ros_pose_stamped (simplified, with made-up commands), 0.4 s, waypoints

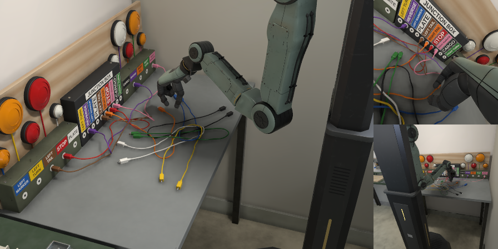R 507 -188 77, -1 -9 -100, 100 -9 0, 10, tips 19 35 149, 21 77 150, 8 52 90, -13 49 80. Base. Camera -56 1116 880, 30 -79 -54, -94 -35 -1
pose: {position: {x: 0.5073, y: -0.1880, z: 0.0767}, orientation: {x: 0.737, y: 0.674, z: -0.033, w: 0.030}}
gripper: {position: 0.0104}
thumb: {thumb_x: 0.0195, thumb_y: 0.0351, thumb_z: 0.1485}
index: {index_x: 0.0211, index_y: 0.0767, index_z: 0.1495}
middle: {middle_x: 0.0081, middle_y: 0.0524, middle_z: 0.0900}
ring: {ring_x: -0.0135, ring_y: 0.0488, ring_z: 0.0800}
base: {forward: 0.0000, left: 0.0000, turn_left: 0.000}

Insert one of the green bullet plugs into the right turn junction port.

pose: {position: {x: 0.5251, y: -0.1579, z: 0.0823}, orientation: {x: 0.575, y: 0.811, z: -0.061, w: 0.088}}
gripper: {position: 0.0101}
thumb: {thumb_x: 0.0197, thumb_y: 0.0355, thumb_z: 0.1485}
index: {index_x: 0.0208, index_y: 0.0765, index_z: 0.1494}
ring: {ring_x: -0.0135, ring_y: 0.0483, ring_z: 0.0793}
base: {forward: 0.0001, left: 0.0000, turn_left: 0.000}
